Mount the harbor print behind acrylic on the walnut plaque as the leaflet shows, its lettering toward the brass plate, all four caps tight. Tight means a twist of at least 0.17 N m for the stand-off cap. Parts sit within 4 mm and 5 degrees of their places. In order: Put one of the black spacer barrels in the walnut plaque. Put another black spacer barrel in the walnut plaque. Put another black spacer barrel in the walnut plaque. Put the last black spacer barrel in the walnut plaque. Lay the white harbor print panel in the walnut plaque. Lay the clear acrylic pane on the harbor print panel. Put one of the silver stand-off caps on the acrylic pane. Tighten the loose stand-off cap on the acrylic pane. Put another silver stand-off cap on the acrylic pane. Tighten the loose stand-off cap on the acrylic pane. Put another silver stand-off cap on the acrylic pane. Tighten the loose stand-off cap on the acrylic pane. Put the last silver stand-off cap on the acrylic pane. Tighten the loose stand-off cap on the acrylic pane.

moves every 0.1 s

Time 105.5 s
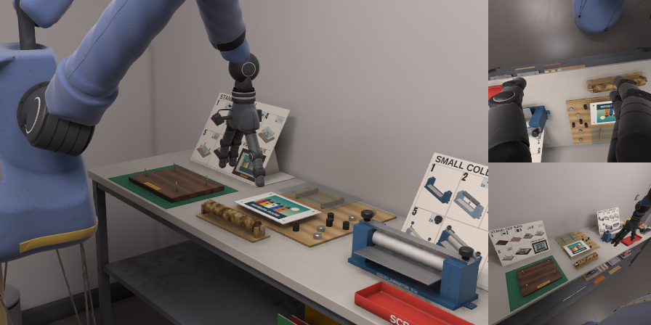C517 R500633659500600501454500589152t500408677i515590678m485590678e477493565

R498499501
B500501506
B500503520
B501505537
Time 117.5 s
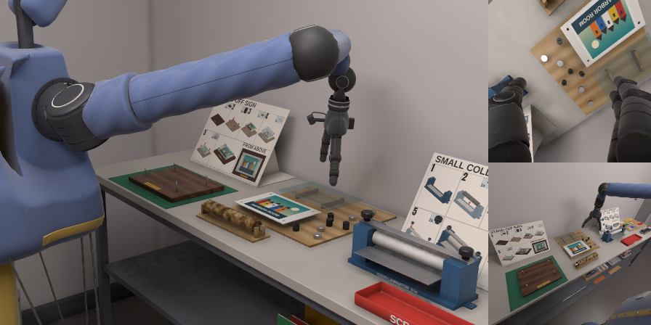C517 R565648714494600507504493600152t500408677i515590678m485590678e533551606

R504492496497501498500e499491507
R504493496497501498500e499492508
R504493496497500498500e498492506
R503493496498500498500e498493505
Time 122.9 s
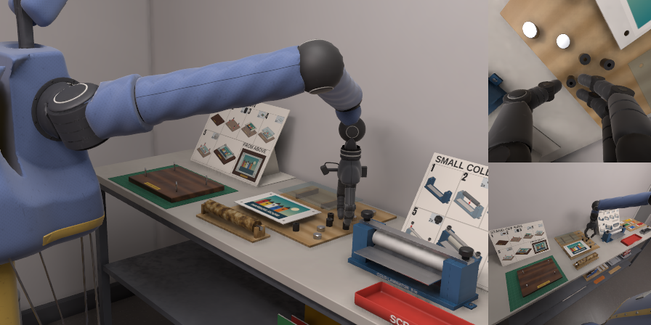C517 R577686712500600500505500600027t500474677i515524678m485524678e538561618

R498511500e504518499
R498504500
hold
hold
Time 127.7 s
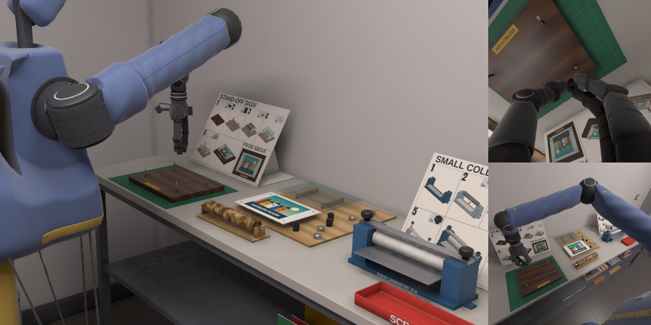C517 R439669840500600499505501600007t500486677i515516678m485515678e482552742

R479510519e480513519
R490513508e492512510
R498509501
hold
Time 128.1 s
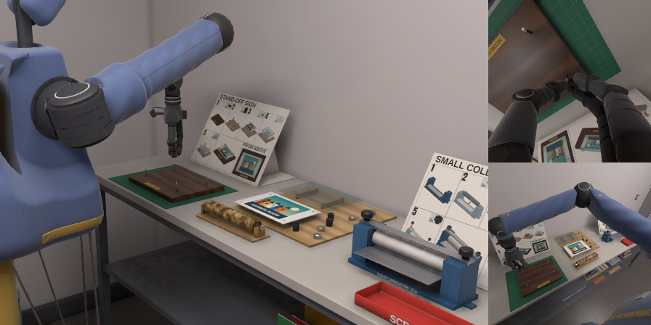C517 R435674844500600499505501600007t500486677i515516678m485515678e476555748

hold
hold
hold
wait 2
R500499498
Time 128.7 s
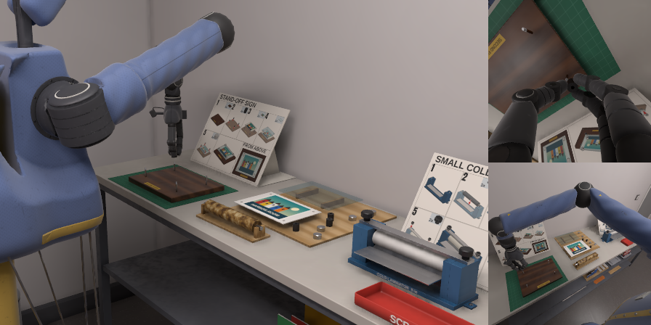C517 R435673844500600500505500600007t500486677i515516678m485515678e477555747

hold
hold
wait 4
R499500498
R499502497
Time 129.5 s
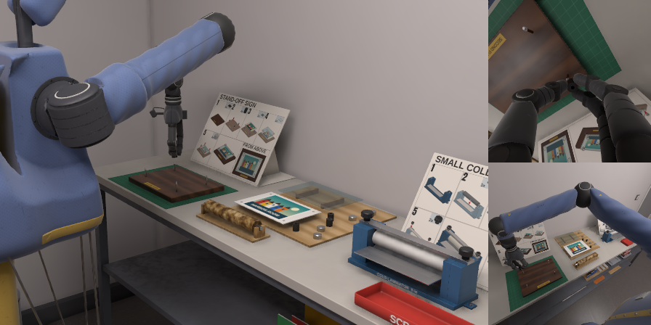C517 R436674843500600500505500600007t500486677i515516678m485515678e477555747

R499503496
R499503496
R499503496
R499504496
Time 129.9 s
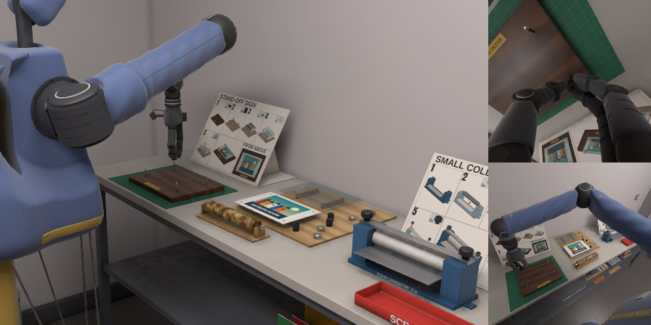C517 R436675842500600500505500600007t500486677i515516678m485515678e478556746

R499504497
R499504498
R498504499
R498505499
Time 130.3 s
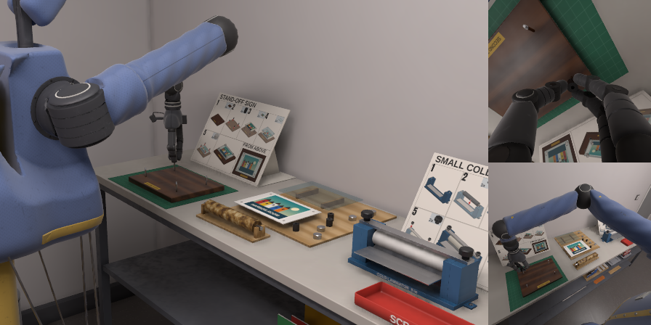C517 R436678841500600500505500600007t500486677i515516678m485515678e479558746

R499505499
R499504499
R499504499
R499504499
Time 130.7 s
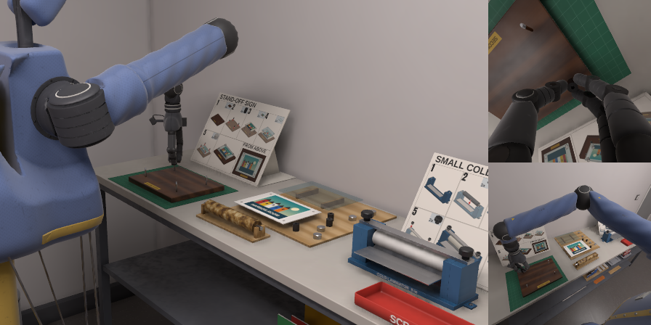C517 R435680841500600500505500600007t500486677i515516678m485515678e479560747

R499504500
R499504500
R499504500
R499504499
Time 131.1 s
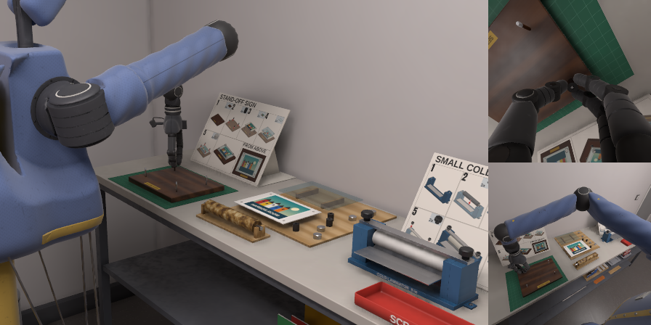C517 R435682841500600500505500600007t500486677i515516678m485515678e479561747

R499504499
R499505499
R499504500
R499504500
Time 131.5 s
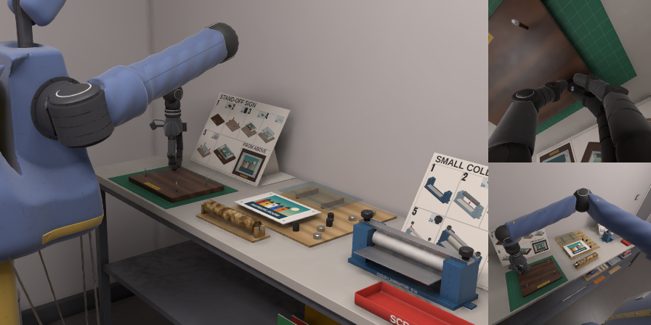C517 R435685841500600500505500600007t500486677i515516678m485515678e479563748

R499504499
R499505499
R499505499
R499503500
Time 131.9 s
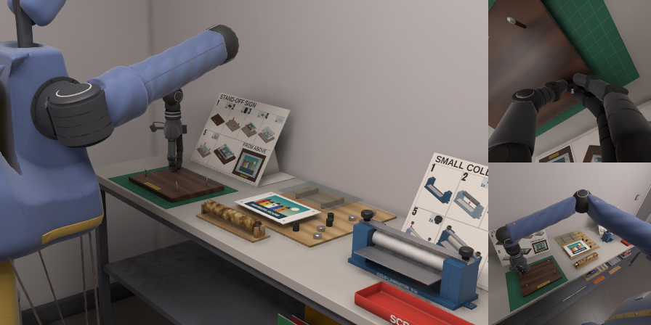C517 R435687841500600500505500600007t500486677i515515678m485514678e480564748

R499498500
hold
hold
Rt500504498i500495498m500495498
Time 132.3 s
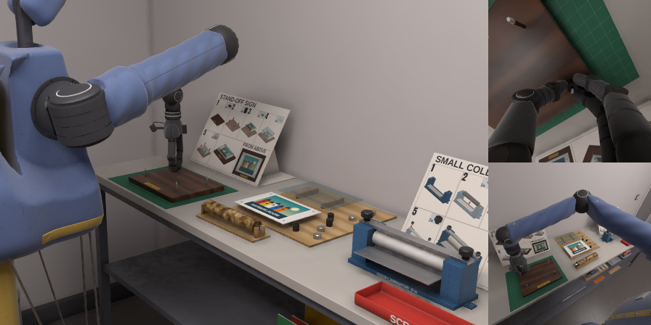C517 R435686841500600500505500600007t500486677i515515678m485515678e480564748

hold
hold
R498499500500501500500t500503499i500498499m500498499
Rt500501500i500500501m500500501
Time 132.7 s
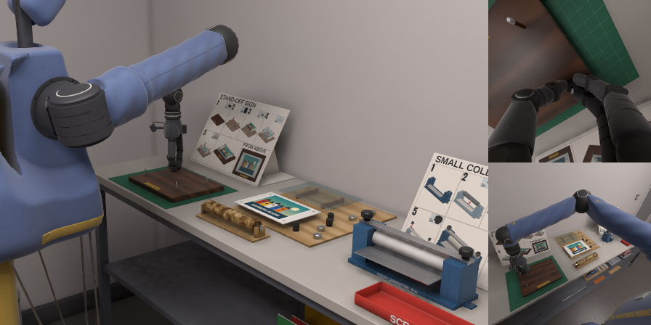C517 R435686841500600500506500600007t500485677i515515678m485514678e480564748

Rt500499500i500502500m500502500
R499498499500499500500t500498500i500503500m500503500
Rt500496500i500504500m500504500
Rt500492500i500507500m500507500
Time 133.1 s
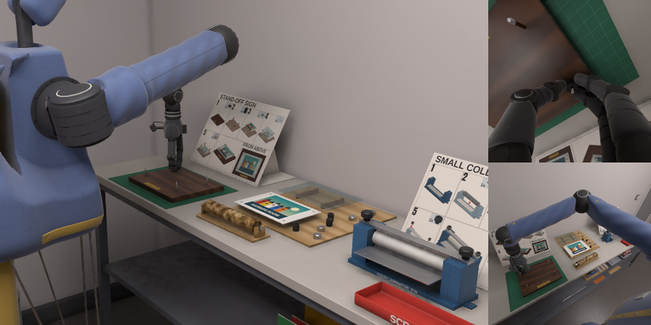C517 R435686841500600500505500600012t500483677i515518678m485517678e480564748

Ri500505500m500507500
R499499500m500504500
hold
R499497499t500498500i500502500m500501500
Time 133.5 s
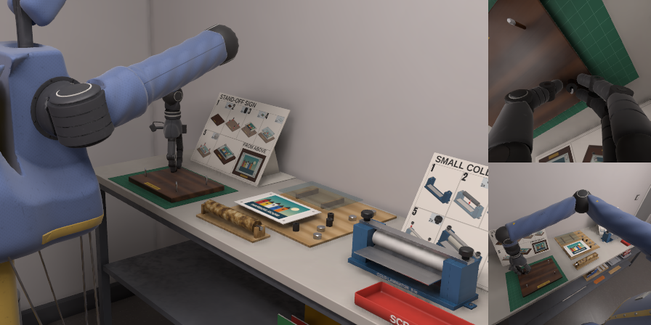C517 R435686841500600500505500600025t500476677i515523678m485523678e479564748

R500487499
R503477496
R514471485500498500500
R528471471500496500500e528478472
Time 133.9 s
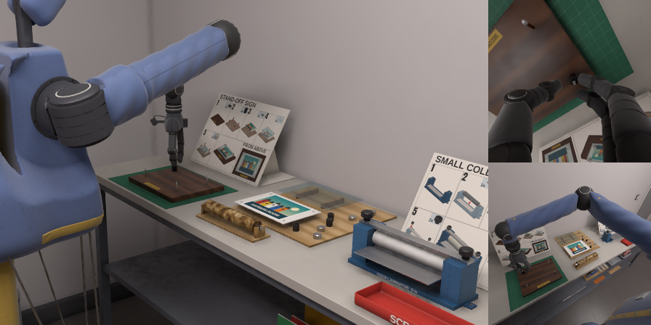C517 R438679839500600500504500600027t500474677i515524678m485524678e483559744

R542480461500492500500e537479463
R548492455500488500500e541486459
R549499453499485500500e541490456
R549499453499484501500e538491455
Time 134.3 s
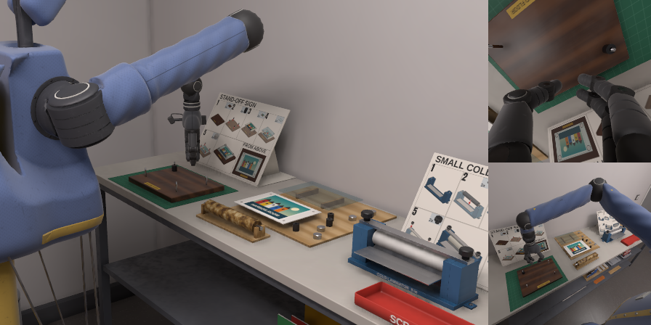C517 R457674821501600501488499599027t500474677i515524678m485524678e500551727

R547499454499484500500e535492455
R547498454499484500500e532491454
R547499454499484500500e529492454
R549499454499484500500e527492452
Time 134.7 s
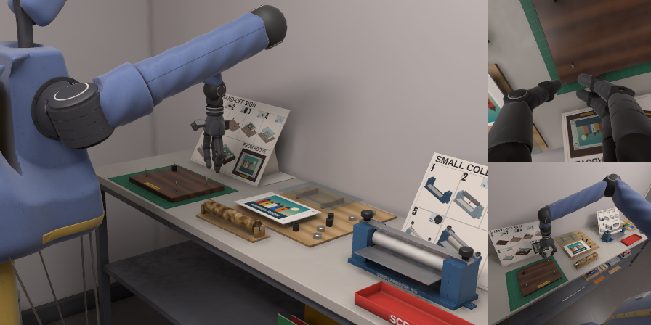C517 R478674801500600501465499594027t500474677i515524678m485524678e514547706

R548499454499484500500e524493453
R548499454499484500500e522493452
R548498454499485500500e520495452
R548499454499485500500e518496452
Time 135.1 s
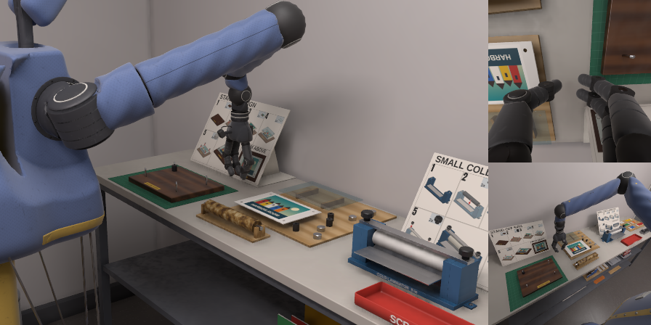C517 R499674782500600500444500583027t500474677i515524678m485524678e524543684

R548499454500484499500e516496451
R547498454500484499500e514497451
R547498454499484500500e511498454
R548498455499484500500e513507453
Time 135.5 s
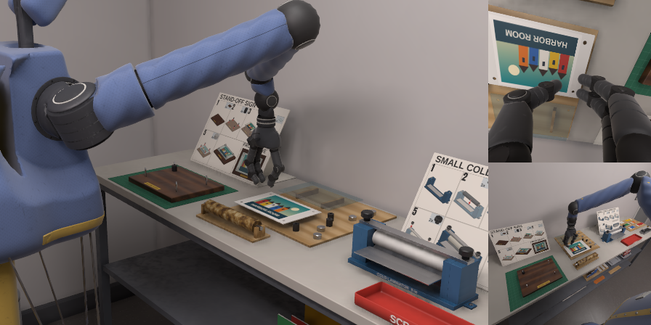C517 R520674762500600501426499567027t500474677i515524678m485524678e530541662

R548499455499484499500e515516450
R548499455500485499500e515522449
R548499454500484499500e512522450
R546499454499484499500e507514457
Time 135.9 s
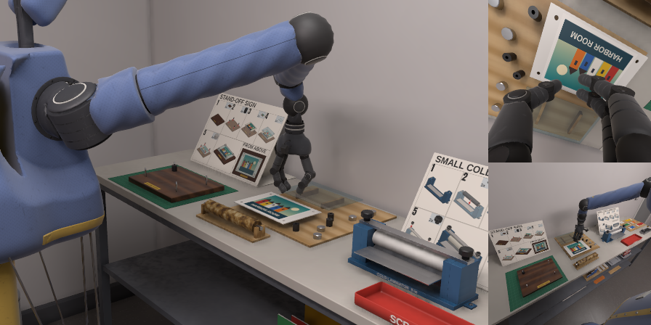C517 R541674743500600501412499548027t500474677i515524678m485524678e535548640

R547499454499484499500e502506462
R545498457499485499500e500503467
R539500463500487499500
R532503470500490499500e504518476
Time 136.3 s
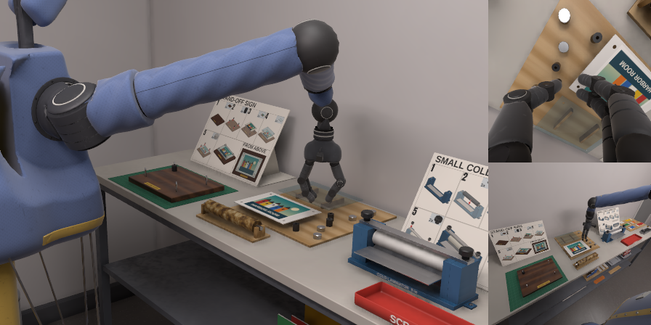C517 R561674724500600501404500528027t500474677i515524678m485524678e536550624

R520509480499494500500e505520486
R509512490e504515496
R502507498
hold
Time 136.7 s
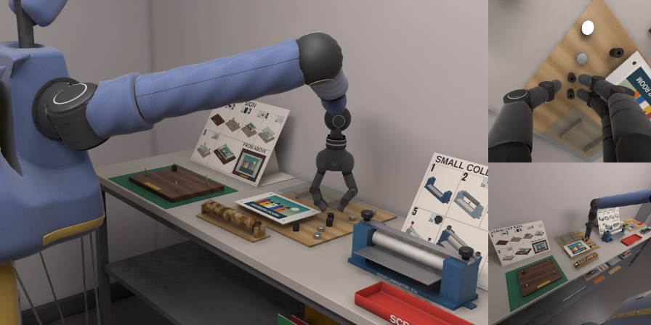C517 R567679718499600500403499522027t500474677i515524678m485524678e537556620

hold
hold
hold
hold
hold
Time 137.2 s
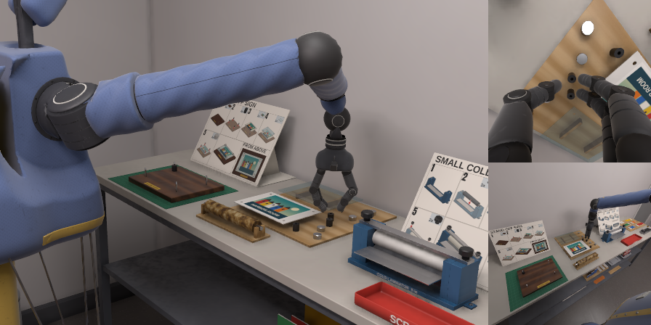C517 R567678718500600500403500523027t500474677i515524678m485524678e537556620

R499498501
hold
hold
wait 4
R497505500
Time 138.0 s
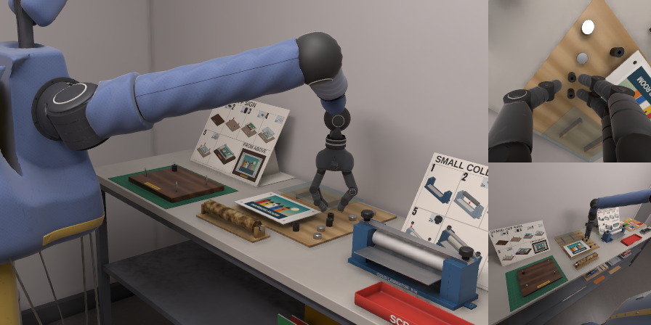C517 R567678719500600500403500522027t500474677i515524678m485524678e537556620

R496512500
R497519499
R498521499
R498517499
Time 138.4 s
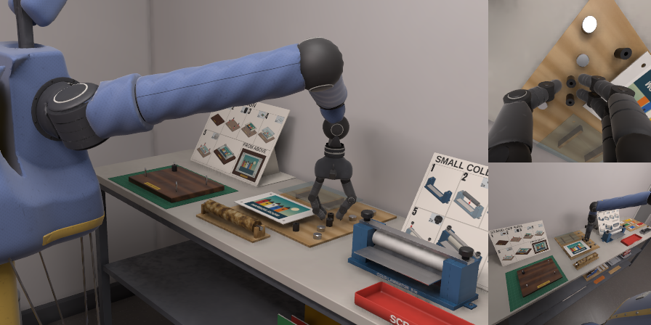C517 R567686718500600500403500523027t500474677i515524678m485524678e538560621

R498511500e503513499
Re503512499
hold
R499498501
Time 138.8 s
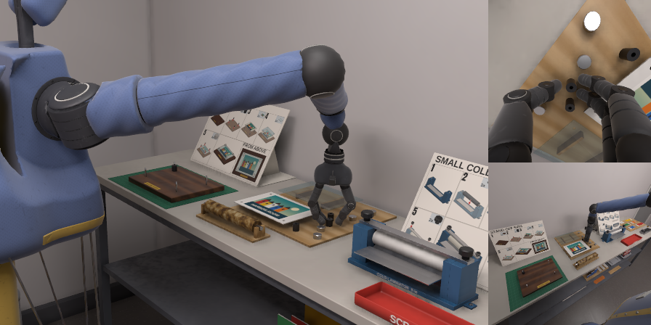C517 R567689718500600500403500522027t500474677i515524678m485524678e539563620

Rt500506500i500496500m500495500
Ri500495500m500494500
Rt500506500i500495500
Rt500506500i500495500m500494500
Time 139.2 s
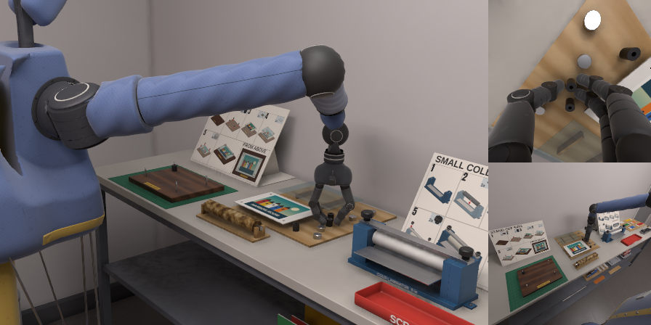C517 R567689719500600500403500522019t500479677i515521678m485520678e539563621

Rt500506500i500495500m500494500
Rt500506500i500495500m500494500
Ri500495500m500494500
Rt500503498i500498499m500498499
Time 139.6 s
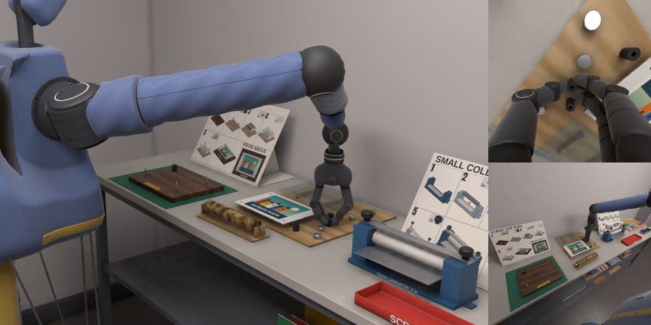C517 R567689719500600500403500523009t500484678i515516679m485514679e539563621

Rt500506497i500496498m500496498
hold
Rt500507498i500495499m500495498
hold
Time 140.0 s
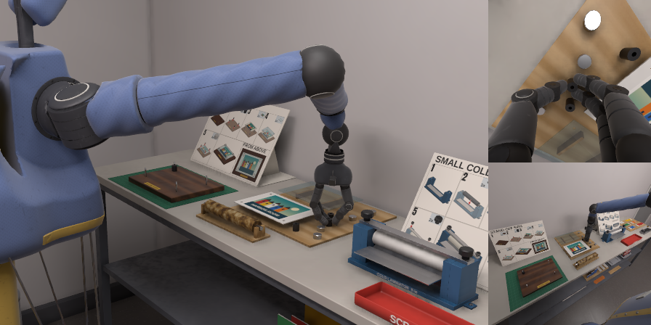C517 R567689719500600500403500523007t500485677i515516678m485514678e539563621

hold
hold
R498488500
R496476502
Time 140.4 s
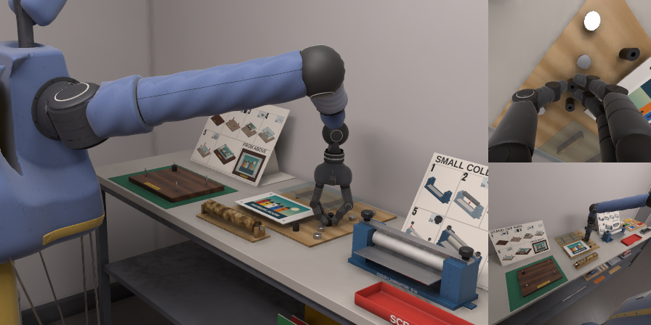C517 R567688719500600500403500522007t500486677i515516679m485514678e539562620

R485466511
R472465522e497483514
R460474534e498485526
R453486541e499490534
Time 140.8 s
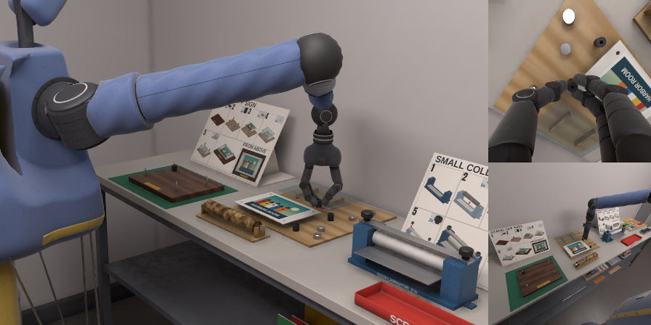C517 R559676725500600501403500523007t500486677i515516679m485514678e538556625

R450494542e500496538
R450495542500500500500e499497539
R449495542e498498541
R449495542e497499543
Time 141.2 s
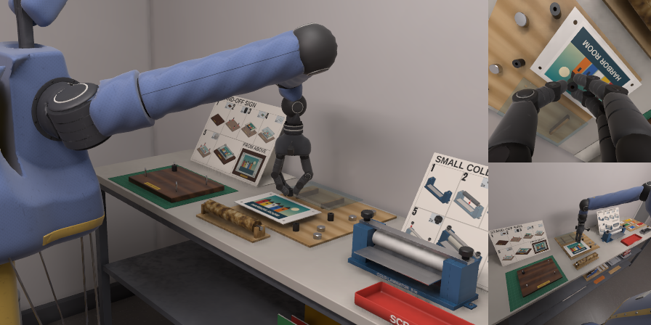C517 R536674745501600500403501523007t500486677i515516679m485514678e537553642

R449495542e495498545
R449496542e493499547
R449496542e491500548
R449495543e489500549
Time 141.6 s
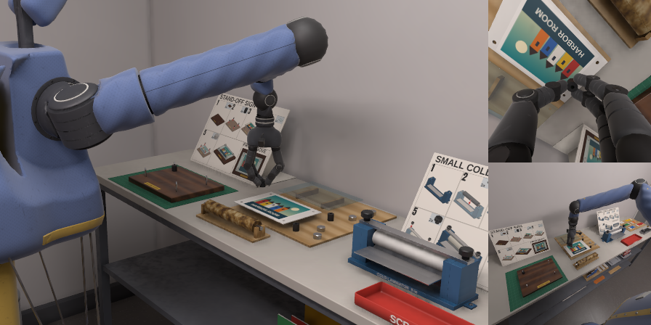C517 R514673763501600500403501523007t500486677i515516679m485514678e533551662

R450496542e488502548
R449496543e485502550
R449496542i500494497e483502549
R449495542e480501549
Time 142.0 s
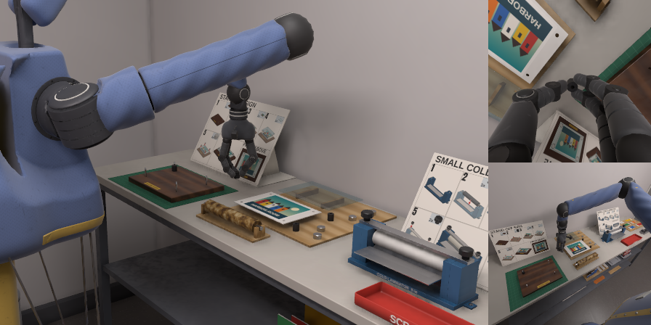C517 R493671781500600500403500523007t500486677i515516679m485514678e526550684

R451496541e478502549
R452496540e477503547
R458500534e480507540
R466505527e483509533
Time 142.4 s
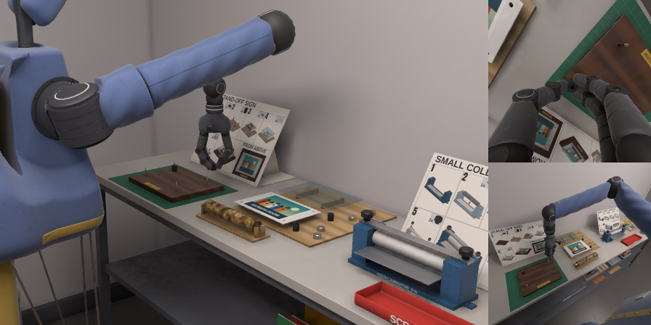C517 R473671798500600500403500523007t500486677i515516678m485514678e517550704

R480510517
R491512507
R497508501
hold
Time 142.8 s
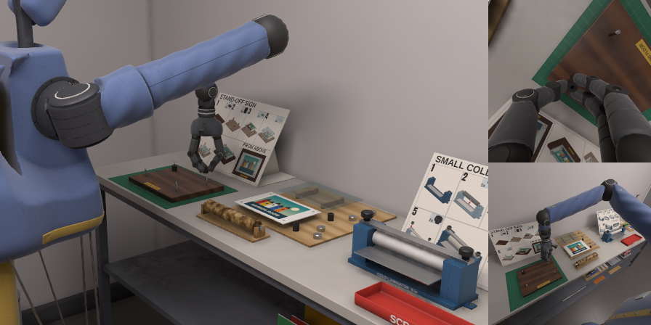C517 R468675802500600500403500523007t500486677i515516678m485514678e514554710

R498499500
hold
hold
hold
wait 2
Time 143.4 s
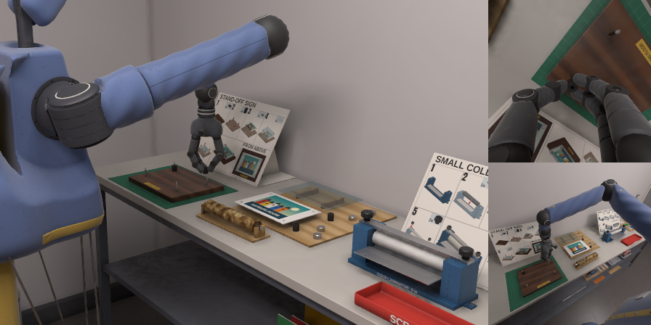C517 R468675802500600500403500523007t500486677i515516678m485514678e514554710

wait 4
R499500499
R500502499
R501504499
R500504500
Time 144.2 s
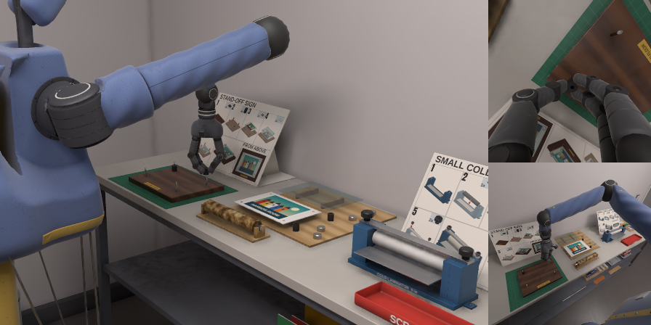C517 R469677802500600500403500523007t500486677i515516678m485514678e514555710

R499504500
R498504500
R498505500
R499505500
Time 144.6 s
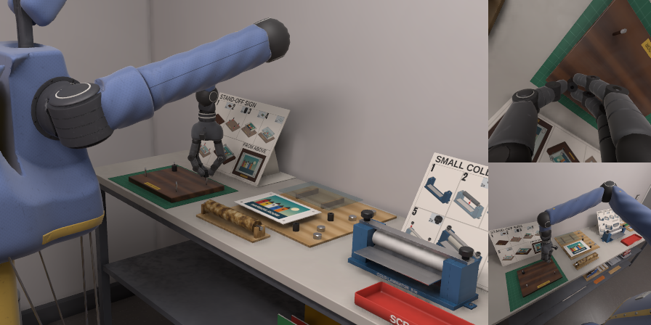C517 R469679802500600500403500523007t500486677i515516678m485514678e515556710

R499504500
R499504500
R498504500
R498505500
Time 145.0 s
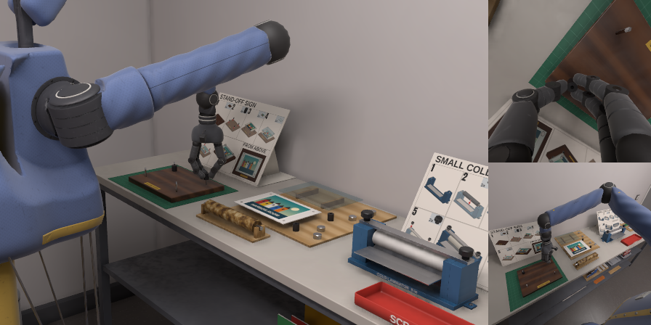C517 R469681802500600500403500523007t500486677i515516678m485514678e515558711

R498505500
R499504499
R499504499
R499504500
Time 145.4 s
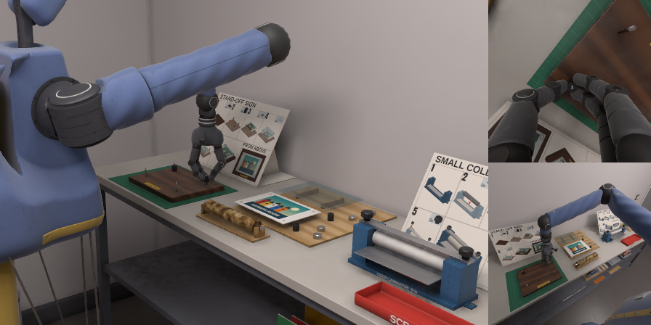C517 R469683802500600500403500523007t500486677i515516678m485514678e515559711

R498505500
R498505500
R499505500
R499505499i500496499
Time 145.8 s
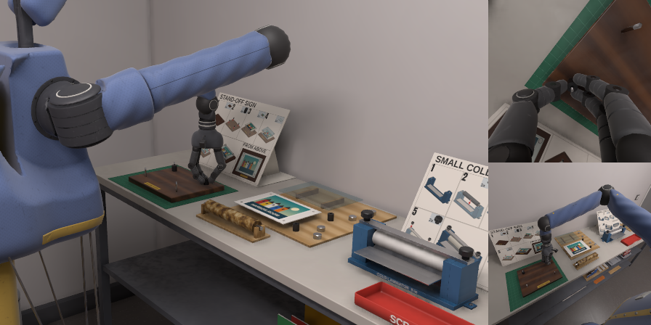C517 R469686802500600500403500523007t500485677i515516678m485514678e515561712

R498503499e499501502
R499499500e500502501
hold
R498499500
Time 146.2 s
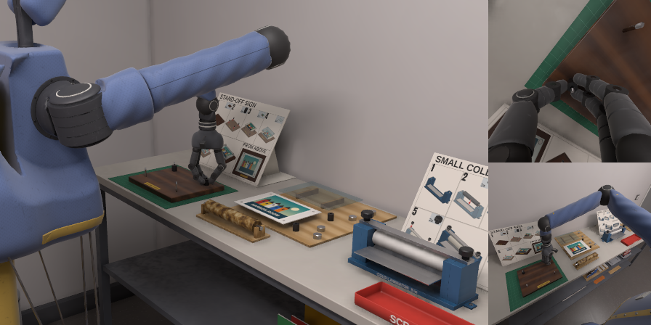C517 R469686802500600500403500523007t500486677i515516678m485513678e515561712

hold
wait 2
Rt500505498i500496499m500497499
R498499500500501500500t500502500i500499500m500499500
Rt500499500i500501500m500501500
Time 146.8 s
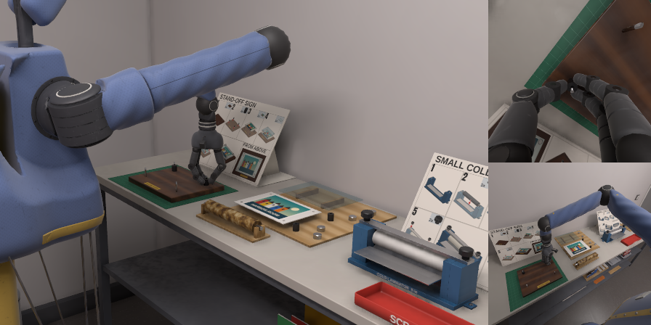C517 R469686802500600500403500523007t500485677i515516678m485514678e515561712

R499499499500500500500t500498500i500502500m500502500
Rt500497500i500504500m500504500
Rt500496500i500505500m500505500
Rt500492499i500507500m500509499
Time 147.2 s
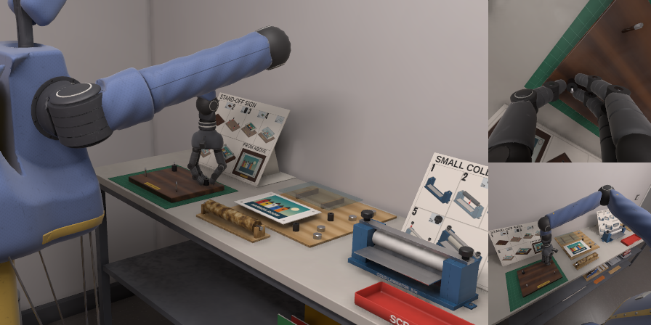C517 R469686802500600500403500523014t500482678i515519678m485517679e515561711

Ri500504500m500507500
Rm500504500
R499497500t500497500i500501500m500502500
R499487500
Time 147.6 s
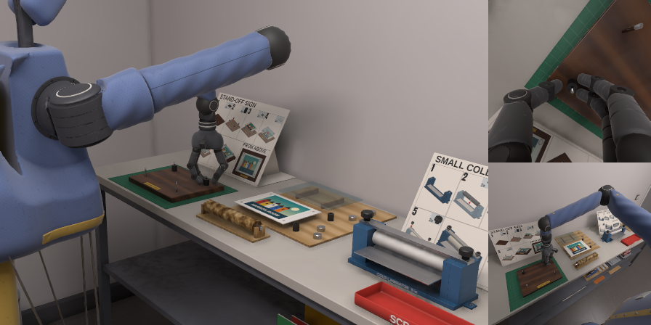C517 R469686802500600500403500523026t500475677i515523678m485524678e516561711

R503477497500499499500t500499500
R517472487500495499500
R533475476500491500500
R545485467500488501500e521487456
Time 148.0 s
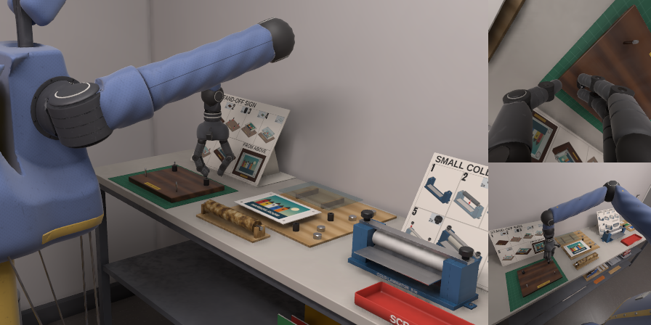C517 R474677798501600501402501518028t500474677i515524678m485526679e519555702

R552494463500485500500e521491454
R553499461499483500500m500499500e520495454
R553500461499483500500e518497454
R552500462500484500500e516497454
